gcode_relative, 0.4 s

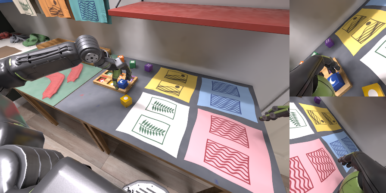R 382 -241 130, -1 0 -100, 91 42 -1, 96, tips 15 -12 123, 21 106 124, 4 106 125, -13 107 122, -28 104 102. L 448 318 82, 1 0 -100, -99 12 -1, 66, tips 15 -6 124, 23 -88 125, 6 -88 125, -10 -40 66, -21 -39 60. Base. Head 25 45. Camera 94 35 426, 64 30 -71, 42 -91 0

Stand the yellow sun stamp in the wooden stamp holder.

T1 G91 G1 X-0.3 Y0.0 Z0.1
T2 G91 G1 X-43.6 Y-36.7 Z-9.8 A0.0 B0.1 C-10.1 S68.3
